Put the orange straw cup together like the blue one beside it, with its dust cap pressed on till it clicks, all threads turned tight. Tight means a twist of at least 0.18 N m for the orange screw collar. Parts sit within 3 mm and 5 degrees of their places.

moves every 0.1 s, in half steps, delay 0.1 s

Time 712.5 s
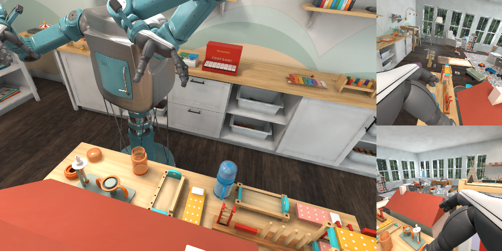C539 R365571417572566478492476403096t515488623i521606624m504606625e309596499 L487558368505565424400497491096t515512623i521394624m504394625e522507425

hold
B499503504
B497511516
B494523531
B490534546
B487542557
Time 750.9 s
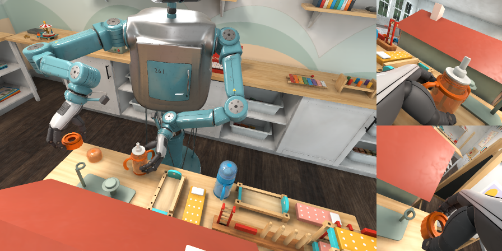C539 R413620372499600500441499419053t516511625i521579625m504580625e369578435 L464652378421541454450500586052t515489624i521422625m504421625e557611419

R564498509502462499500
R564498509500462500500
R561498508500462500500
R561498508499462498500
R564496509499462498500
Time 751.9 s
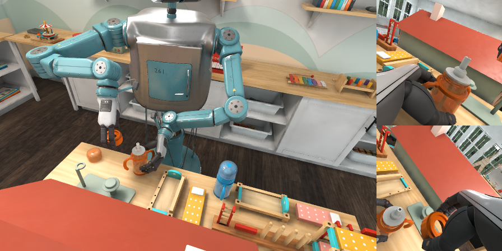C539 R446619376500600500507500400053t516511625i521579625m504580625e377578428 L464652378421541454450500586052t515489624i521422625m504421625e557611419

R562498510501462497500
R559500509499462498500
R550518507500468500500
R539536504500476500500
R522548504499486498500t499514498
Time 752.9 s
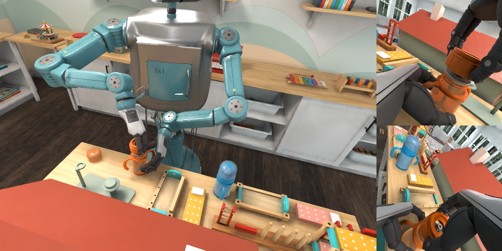C539 R465629379500600500545500411053t515511624i521579625m504580625e384584424 L464652378421541454450500586052t515489624i521422625m504421625e557611419

hold
hold
R502506493513500507500t501514499m501494499
R505512488523500512500
R505512490520500510500
R503508495513500507500
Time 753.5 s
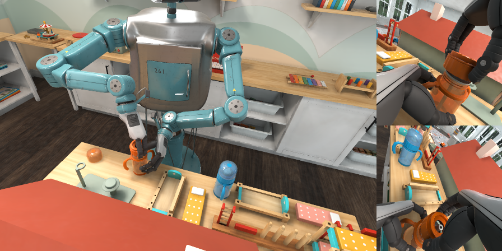C539 R465631378495599510545511411053t515511624i521579625m504580625e387583421 L464652378421541454450500586052t515489624i521422625m504421625e557611419

R499506503
R496504508497500499500
R494506508488500495500
R496510508482500491500
R497514505482500491500t502514499
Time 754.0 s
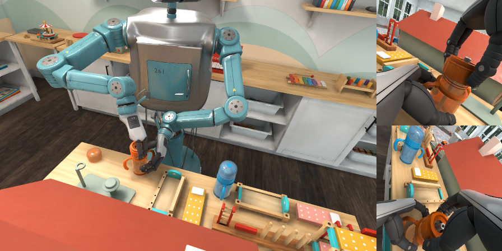C539 R465632379496600508545509411053t515511624i521579625m504580625e387583421 L464651379421541454450500587052t515489624i521422625m504421625e557611419

R499514503487500493500
R500510500492500496500
hold
hold
R500502500500522500500
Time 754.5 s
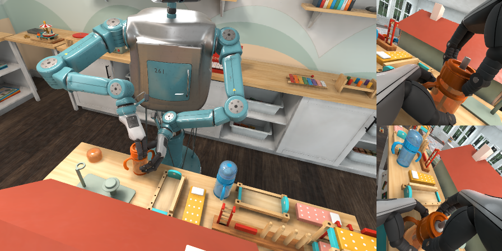C539 R465634379500600500545499411053t516511624i521579625m504580625e384586425 L464651379421541454450500586052t515489624i521422625m504421625e557611419

R500502500500546500500 Lt503469494m500512497
R502504499502572499500
R499504498502590499500
R499504498501602502500e581498458
R500504500501604502500e587462450
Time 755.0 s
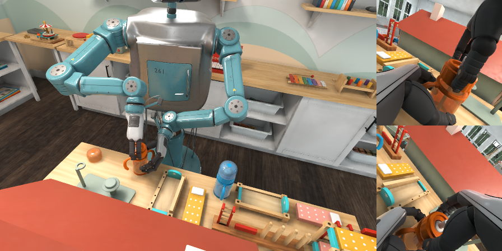C539 R465635378501600500490500400053t515511624i521579625m504580625e393590421 L464652379421541454450500587052t515489624i521422625m504421625e557611419

R500504500501604502500e587444451
R498504501501604502500e586442460
R497504499503604501500e585444469
R498504501502604499500e579444479
R496504501500604500500e575448487
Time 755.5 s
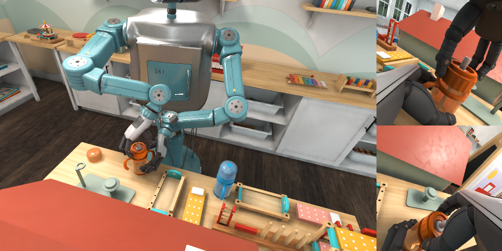C539 R464635378500600500414500449053t516511624i522579625m504580625e415578410 L464652379421541454450500587052t515489624i521422625m504421625e557612419

R497504503501604502500e571452492
R499502503500604500500e564462497
R500502500500604500500
R501502502500604500500e529530506
R499502503502602499500
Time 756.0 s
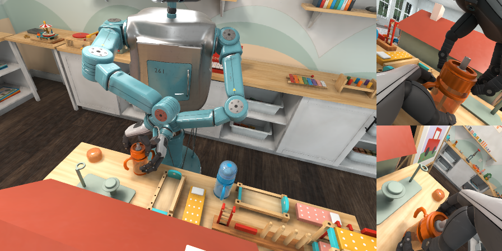C539 R463635378500600499408500539053t516511624i522579625m505580625e431568408 L465652378421541454450500586052t515489624i521422625m504421625e557611419

R499502503501592497500
R501502502500578500500
R501502502500548500500
hold
hold
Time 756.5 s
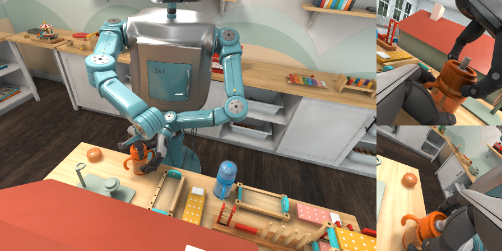C539 R463635379500600500450500587053t516511624i522579625m505580625e433574409 L464652378421541454450500587052t515489624i521422625m504421625e557611419

hold
Rt500507500i499496500m500497500
Rt499500500i500499500m500499500
Rt500499500i500501500m500501500
R502502499500494500500t500499500i500502500m500502500
R502502499500472500500t500498500i500502500m500503500
R502500499500448500500t500498500i500503500m500503500
R502498499500426500500t500496500i500506500m500505500
R502498499499410498500t499499500
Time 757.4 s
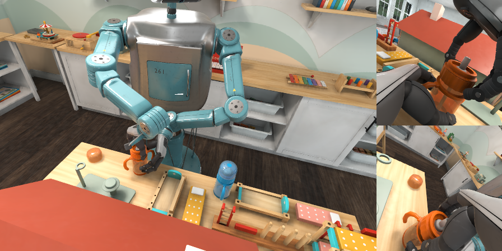C539 R463635379500600500435500576059t516508624i522581625m504583625e433574409 L464652378421541454450500587052t515489624i521422625m504421625e557611419

R502498499499402498500e482454495
R500500500500400500500e484430497
R500500500501400502500
R501500502501400502500
R501498502500402500500
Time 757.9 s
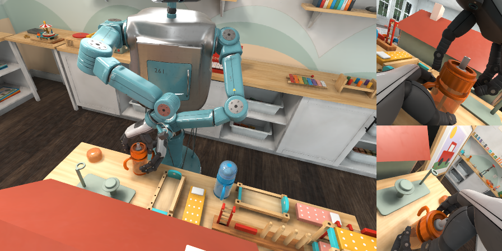C539 R464635379500600500400500498065t515506624i522587625m504587625e429562408 L464651378421541454450500587052t516489624i521422625m504421625e557611419

R501498502500402500500
R503500501502400499500
R503500501502400499500e423488509
R501500502502402499500e412502513
R501500502499402498500
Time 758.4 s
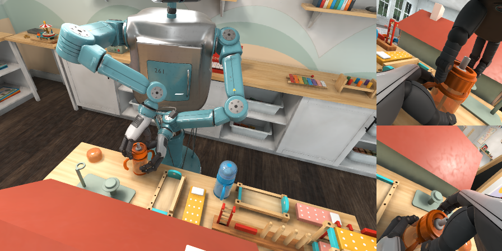C539 R464635379500600500441500419065t515506624i522587625m504587625e415554409 L464651378421541454450500587052t516489624i521422625m504421625e557611419

R500498500499402498500
R500498500500400500500
R501500502500400500500e434478531
R500500500500402500500e446482529
R500500500502412499500e452496526
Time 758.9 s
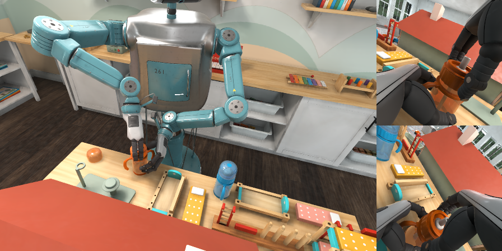C539 R464635379500600500527500404065t515506624i522587625m504587625e395551416 L464651378421541454450500587052t516489624i521422625m504421625e557612419

R500500500502426499500e466504517
R499500498499454498500
hold
hold
hold
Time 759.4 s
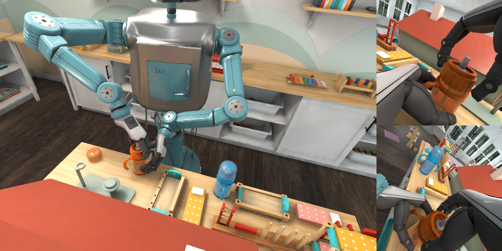C539 R464634379500600500573500432065t515506624i522587625m504587625e388550420 L464652378421541454450500587052t516489624i521422625m504421625e557611419

hold
hold
Rt500506500i499495500m500495500
hold
Ri500495500m500495500
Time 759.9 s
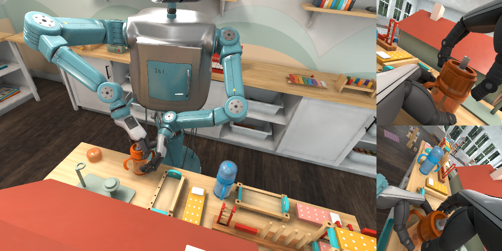C539 R464634379500600500573500431060t515509624i521584625m504584625e388550420 L464652378421541454450500586052t516489624i521422625m504421625e557611419

Rt500504500i500495500m499500500
Rt500502500i500499500m500499500
R500500500500502500500t500507500i500496500m500497500
R500500500500520500500t500512499i500493499m500495499
R500502500500542500500t500513499i500492499
R500502500500570500500t501514498i500491499m500494499
